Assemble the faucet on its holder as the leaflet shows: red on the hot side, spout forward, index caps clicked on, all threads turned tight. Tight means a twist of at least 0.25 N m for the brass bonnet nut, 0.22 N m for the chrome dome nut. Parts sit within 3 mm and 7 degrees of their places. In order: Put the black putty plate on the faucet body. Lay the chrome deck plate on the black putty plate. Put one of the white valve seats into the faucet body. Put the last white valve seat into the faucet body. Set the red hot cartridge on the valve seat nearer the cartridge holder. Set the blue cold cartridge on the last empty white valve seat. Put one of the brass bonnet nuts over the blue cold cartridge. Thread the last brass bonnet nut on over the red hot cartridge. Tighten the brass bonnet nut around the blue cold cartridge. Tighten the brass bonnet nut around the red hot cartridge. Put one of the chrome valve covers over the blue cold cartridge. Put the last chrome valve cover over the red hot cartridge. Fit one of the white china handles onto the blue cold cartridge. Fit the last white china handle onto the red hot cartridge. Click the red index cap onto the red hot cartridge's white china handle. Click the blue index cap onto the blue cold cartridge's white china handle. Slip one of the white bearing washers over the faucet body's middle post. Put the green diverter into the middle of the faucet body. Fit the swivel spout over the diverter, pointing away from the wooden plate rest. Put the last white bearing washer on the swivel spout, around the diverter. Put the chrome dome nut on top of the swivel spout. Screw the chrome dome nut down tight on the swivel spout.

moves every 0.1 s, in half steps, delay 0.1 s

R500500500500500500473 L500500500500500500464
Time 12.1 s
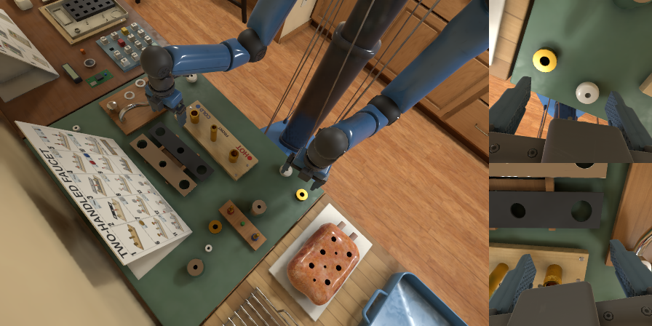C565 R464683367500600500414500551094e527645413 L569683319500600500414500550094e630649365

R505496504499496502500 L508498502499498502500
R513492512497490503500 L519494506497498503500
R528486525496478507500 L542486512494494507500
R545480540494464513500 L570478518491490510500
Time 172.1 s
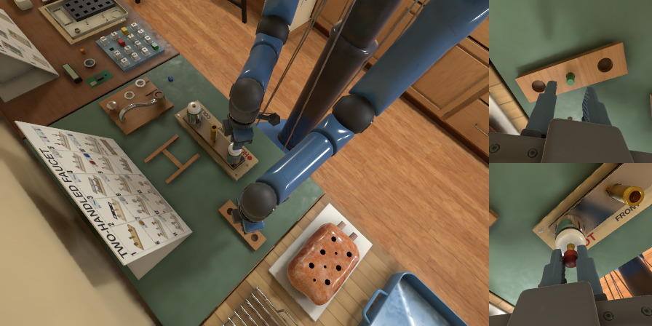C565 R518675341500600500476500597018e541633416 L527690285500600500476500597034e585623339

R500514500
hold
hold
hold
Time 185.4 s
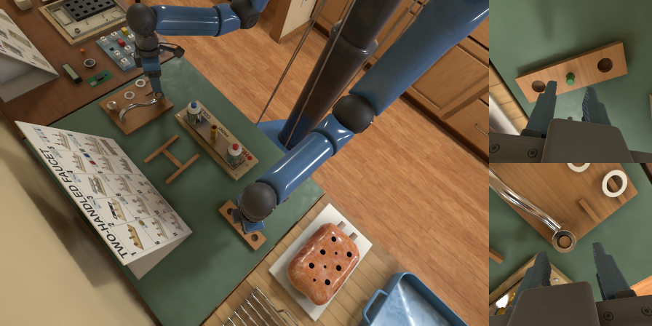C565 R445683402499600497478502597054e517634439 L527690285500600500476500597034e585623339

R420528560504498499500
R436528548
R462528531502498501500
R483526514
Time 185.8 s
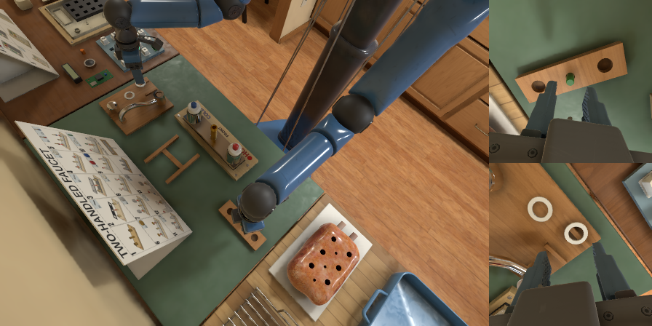C565 R431690412501600499477501597054e506629440 L527690285500600500476500597034e585623339

R495516503
hold
R500498500
hold
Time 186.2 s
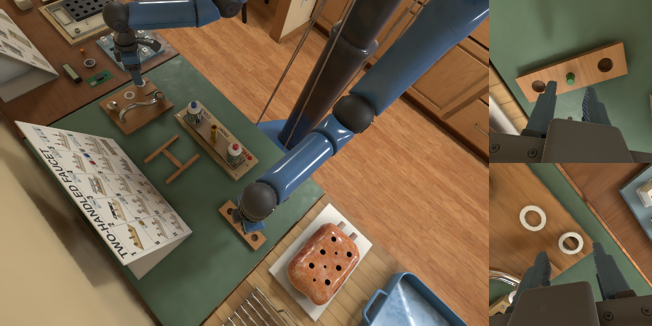C565 R431692413500600500476500597054e506628440 L527690285500600500476500597034e585623339

R500504500
R500520500
R498536499
R498538499
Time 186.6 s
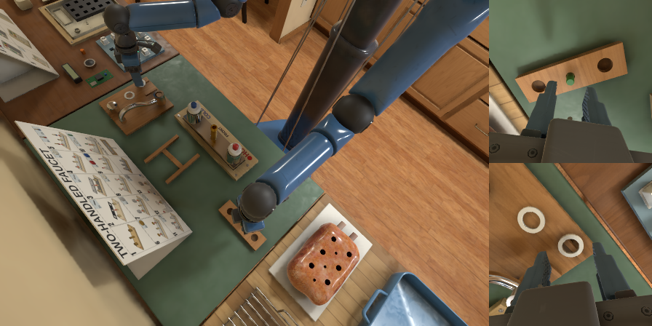C565 R430696413500600500476500597054e505628439 L527690285500600500476500597034e585623339

R500532500
R499520502
hold
hold
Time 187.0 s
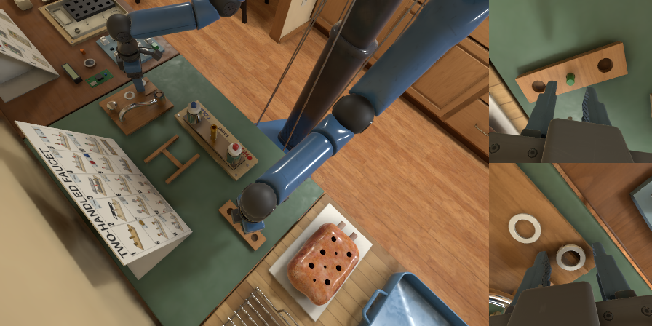C565 R430701413500600500476500597054e504627439 L527690285500600500476500597034e585623339

R502498501502500501471
hold
hold
hold
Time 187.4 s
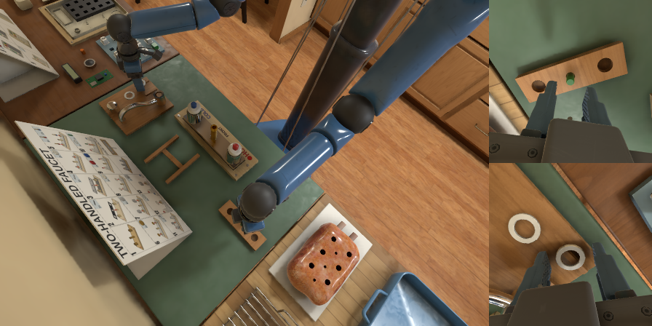C565 R430701413500600501476499597054e504627439 L527690285500600500476500597034e585623339

hold
hold
hold
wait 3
R501486498
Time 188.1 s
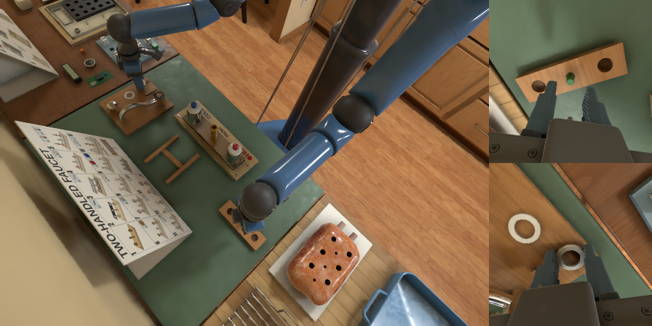C565 R430701413500600501476499597034e504627439 L527690285500600500476500597034e585623339

R505470497
R519458485498500499500
R536452469498500501500
R559450448
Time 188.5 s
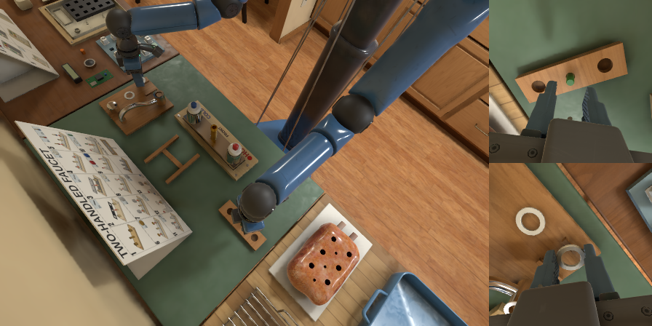C565 R433694410500600500476500597034e509630439 L527690285500600500476500597034e585623339

R578450433498500499500
R586452425498500499500
R589454423
R591458422498498499500
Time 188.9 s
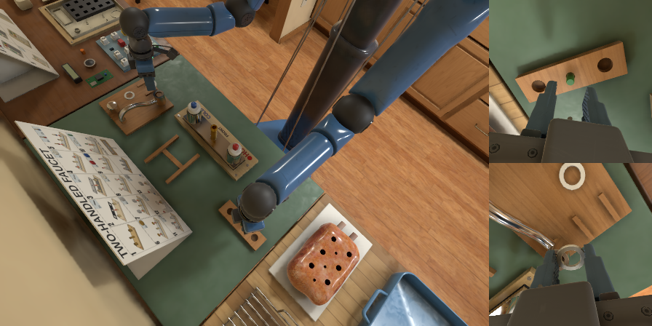C565 R449683396498600499476501597034e520635436 L527690285500600500476500597034e585623339

R593460423498498501500
R593464423496498501500
R594470421496498501500
R597478422
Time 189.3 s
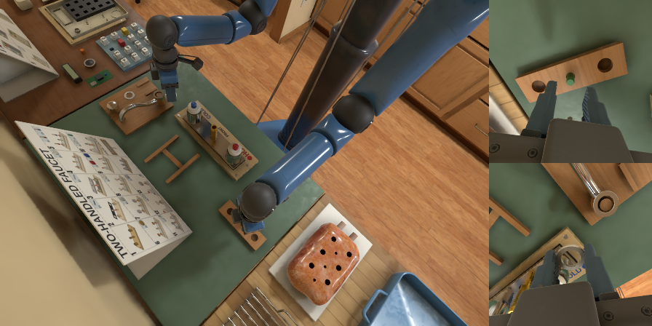C565 R469674379497600496475503597034e529637433 L527690285500600500476500597034e585623339

R602484427
R600492435501502496500
R593502445504502495500
R572508460506502495500
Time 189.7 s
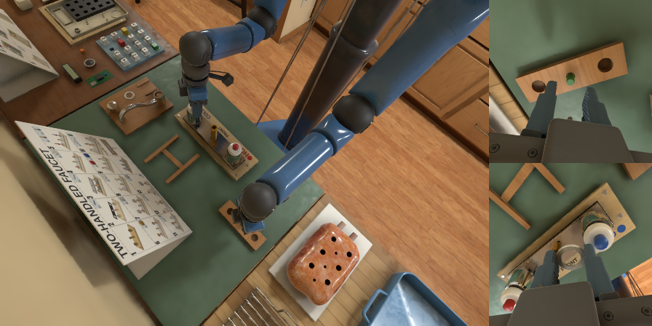C565 R491672364498600497476502597034e535637429 L527690285500600500476500597034e585623339

R549510475
R527510487503500497500
R512508495
R502506499501500498500
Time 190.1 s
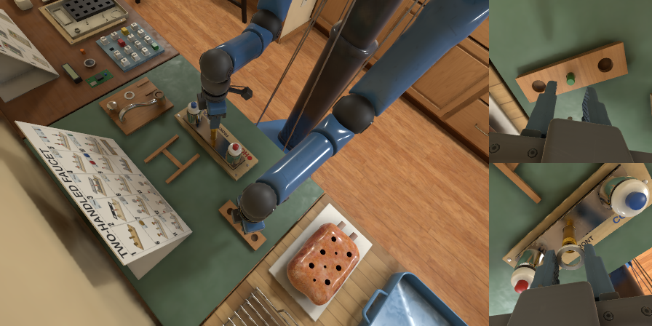C565 R500674359500600500476499597034e537637427 L527690285500600500476500597034e585623339

R502504501
hold
hold
R500500500
hold
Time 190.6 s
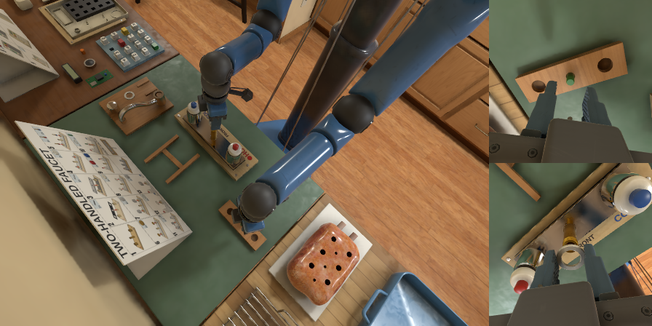C565 R501675359500600501476500597034e537637427 L527690285500600500476500597034e585623339

R500502500
R500510500
R500520500
R500524500
R499524502
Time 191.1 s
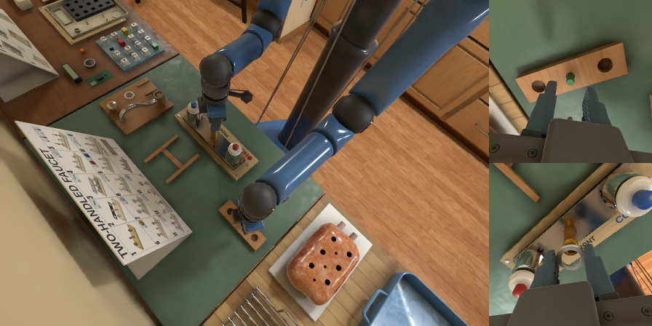C565 R501678359500600501476499597034e537637427 L527690285500600500476500597034e585623339

R499520502
R500514500
R500508500
hold
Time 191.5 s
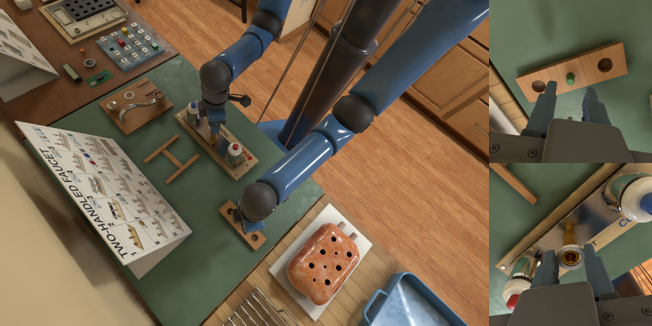C565 R501682359500600501476500597034e538638428 L527690285500600500476500597034e585623339

hold
hold
R502516501
R502534501
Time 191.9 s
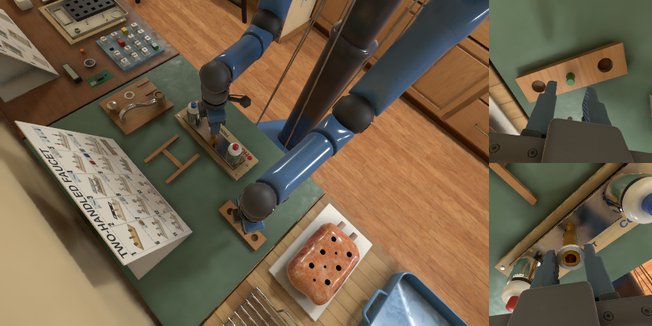C565 R501683359500600501476499597034e538638428 L527690285500600500476500597034e585623339

R500552500
R500560500
R500550500
R500534500
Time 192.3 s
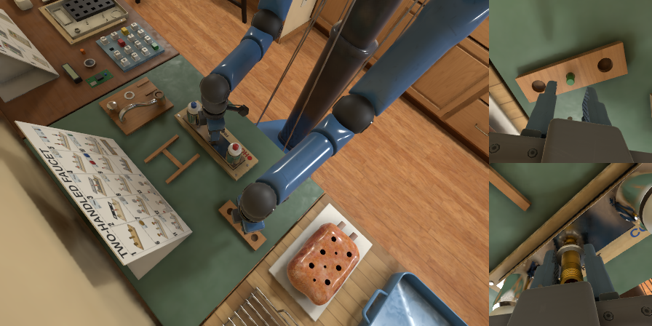C565 R501695359500600501476499597034e538638429 L527690285500600500476500597034e585623339

R500516500
hold
hold
R502500501500500500516
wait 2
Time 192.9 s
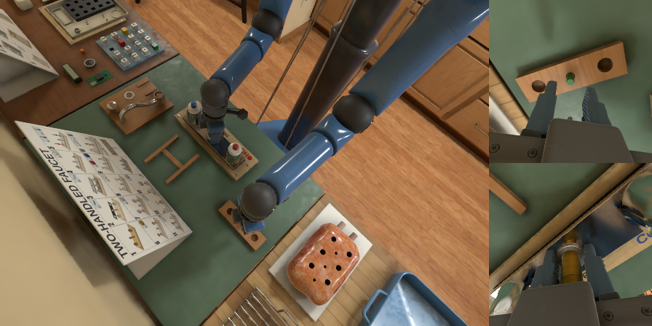C565 R501697359500600500476500597034e538638429 L527690285500600500476500597034e585623339

hold
hold
hold
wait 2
L500520500
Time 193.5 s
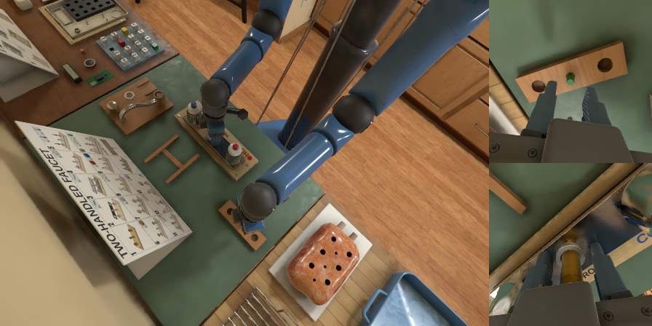C565 R501697359500600500476500597049e538638429 L527690285500600500476500597034e585623339

L502538501
L502540501
L500534500
L500520500
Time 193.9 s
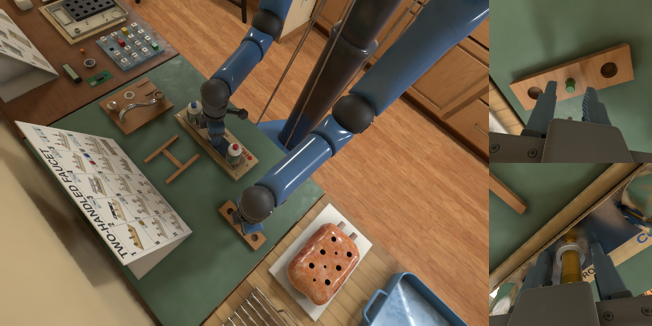C565 R501697359500600500476500597049e538638429 L527697285500600500476500597034e584621338

hold
hold
L500498500500500500466
hold
hold
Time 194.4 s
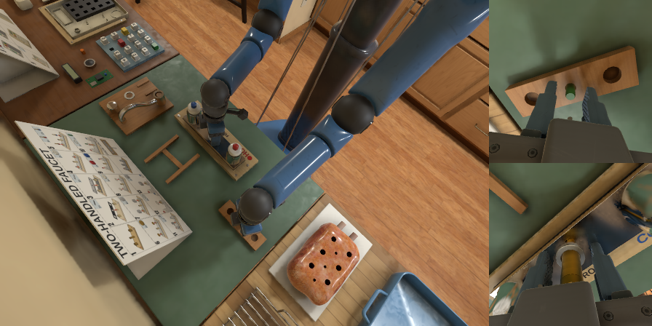C565 R501697359500600500476500597050e538638429 L527699285500600500476500597033e584621338

hold
hold
hold
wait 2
R499484502 L499486502
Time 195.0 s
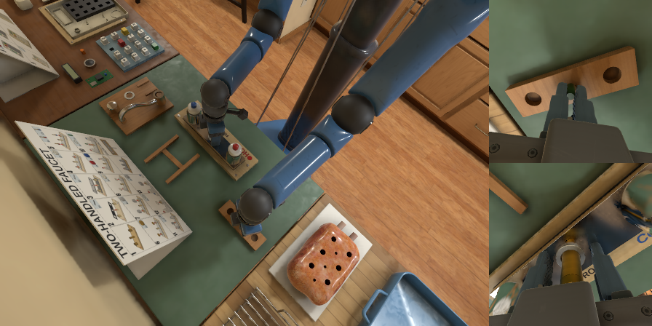C565 R501697359500600500476500597050e538638429 L527699285500600500476500597011e584621338

R498466501500504500500 L499470504
R490450499500516500500 L496462515
R479440500498534501494 L491462531
R463434506497556503500 L478464560
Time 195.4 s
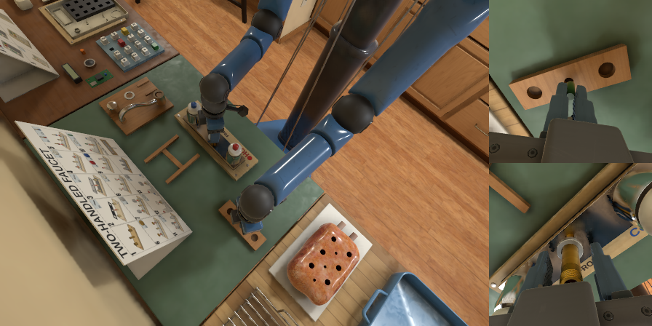C565 R499689359500600500485500599050e537638429 L526693288500600500476500597011e585624341

R451434513496574501500 L467466586
R449444525496576501500 L461466601500500500500
R455456541496570501500 L458466609
R466470567498562501500 L458464611
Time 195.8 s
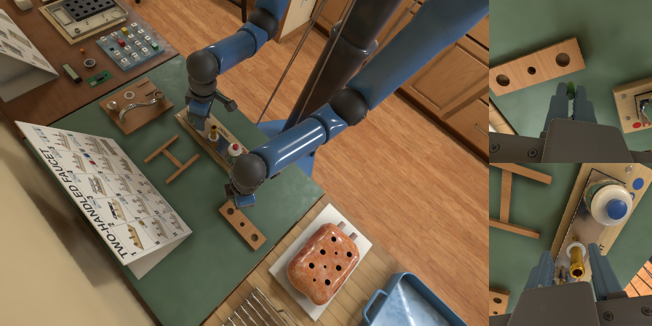C565 R489676363498600497537503593044e534637429 L519685306500600500476500597011e586629352

R473482588498556501500 L460462609
R474498605498552501500 L460464609
R470510612500548500500 L460466609
R462520612501546498500 L462468610
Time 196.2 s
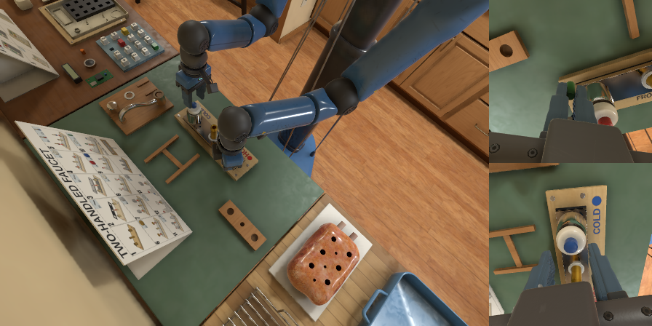C565 R482673383496600496572506569044e538641442 L510677330500600500476500597011e583630362

R454526610501546496500 L462468610
R453528607503546497500 L467474599
R453528607503546497500 L474480582
R458526602503542497500 L484494556
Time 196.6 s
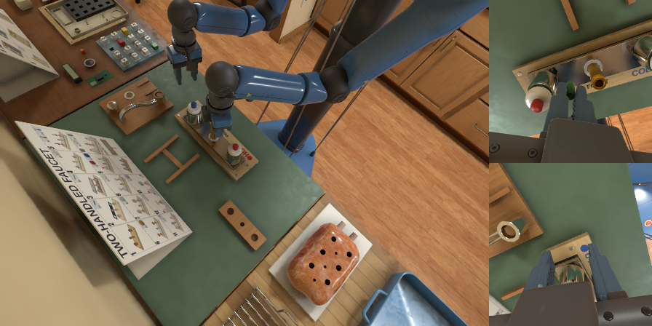C565 R473679407498600497592503539044e540642449 L502671353500600500476500597011e579629370

R467522594505536497500 L493506531
R476516568505526497500 L499506512
R484510541502516499500 L499502502
R491504518502508501500
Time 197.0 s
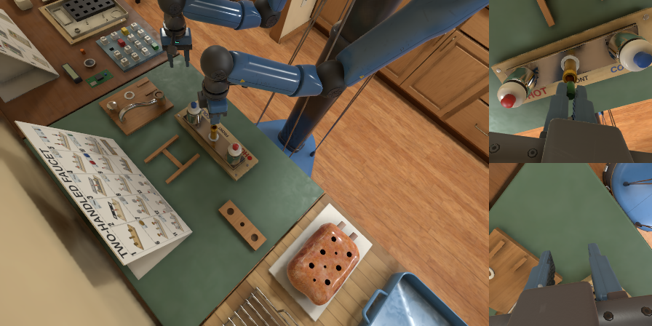C565 R466683425501600499599500516044e539642452 L501671359500600500476500597011e578628371

hold
hold
hold
L502512501
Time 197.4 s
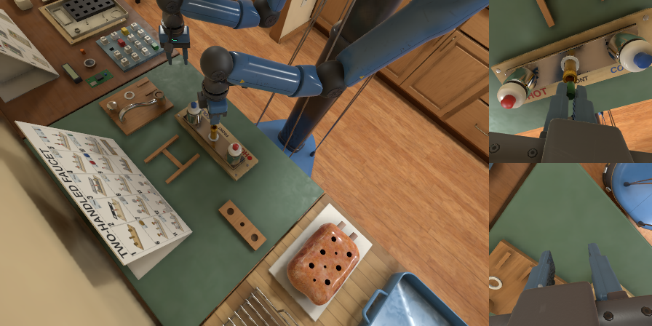C565 R465683426500600500599500514044e539642452 L501671359500600500476500597011e578628371

L502526501
L502534501
L502536501
L502530501
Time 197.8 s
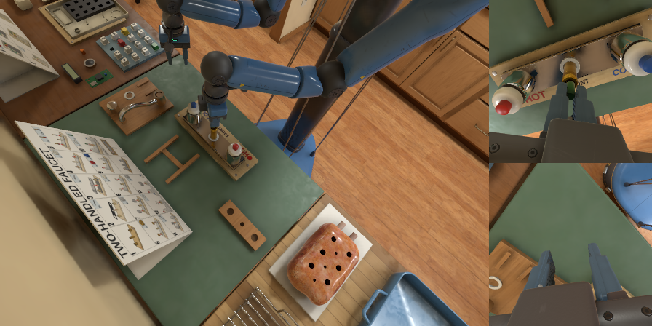C565 R465683426500600500599500514044e539642452 L501677359500600500476500597011e579629371

L500520500500500500500
hold
hold
hold
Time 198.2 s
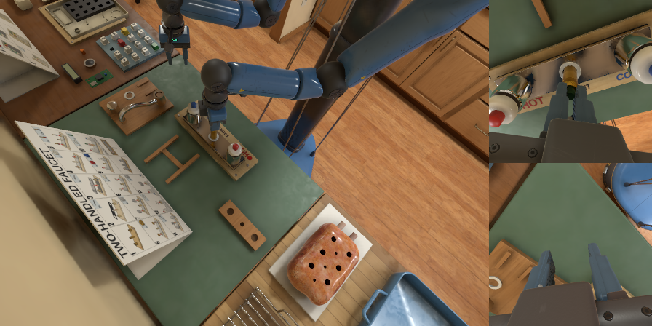C565 R465683426500600500599500514044e539642452 L501681359500600500476500597011e580629371

L500500500500500500521
hold
hold
hold
hold
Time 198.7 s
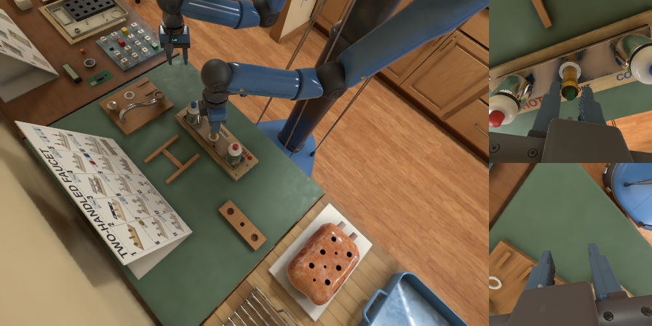C565 R465683426500600500599500514044e539642452 L501681359500600500476500597032e579629371

hold
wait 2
L500488500
L502476501
L508462500500504500500
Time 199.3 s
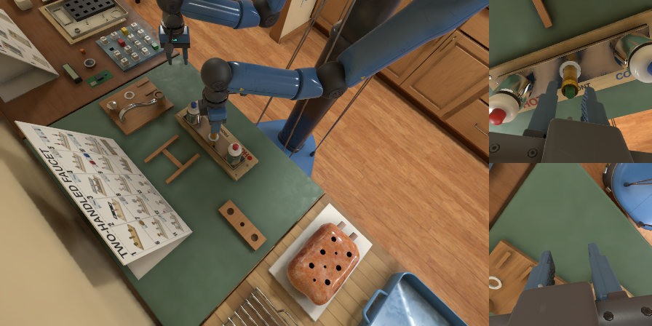C565 R465683426500600500599500514044e539642452 L501678359500600500476500597032e579629371

L516454501500510500500
L516460501500510500500
L512472501500506500500
L506486500
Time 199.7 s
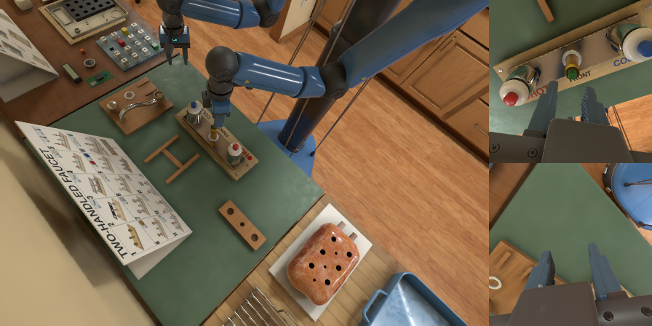C565 R465683426500600500599500514044e539642452 L504670359500600500482500598032e581630371

hold
L500500500
hold
hold
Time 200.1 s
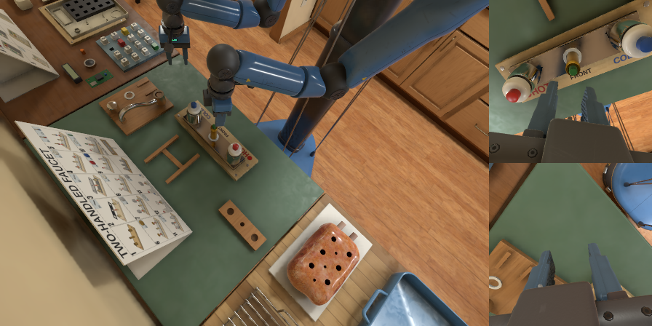C565 R465683426500600500599500514044e539642452 L504670359500600500482500598032e581630371

B503501504
B509502512
B517504520
B523505527
B527506532
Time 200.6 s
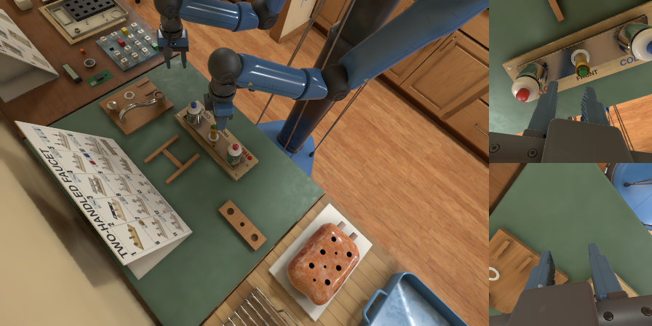C565 R463683417500600499598500518044e534642442 L505669352500600500478500598032e581630365

R498502493 B530507537
B532507539
B532507538
B529507536
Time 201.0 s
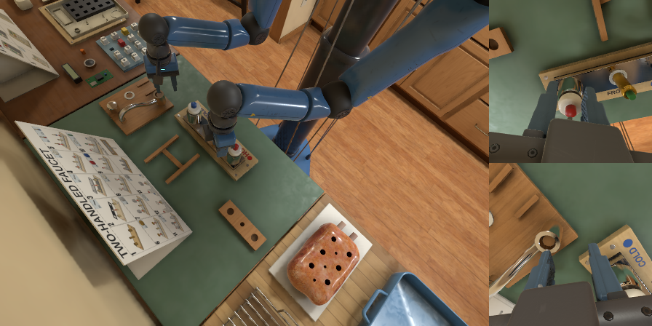C565 R458683388500600500596500529044e526642422 L507670328500600500467500594032e581630350

B526507533
B522505527
B517503520
B510502513
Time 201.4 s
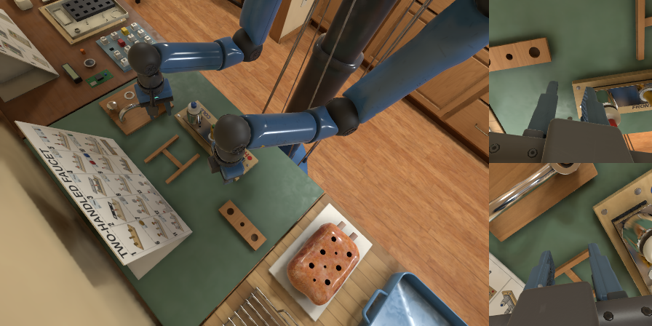C565 R457683365500600500593500538044e522642407 L511670310500600500458500591032e582630340

hold
hold
R496496513500512500500
R490496522500526500500
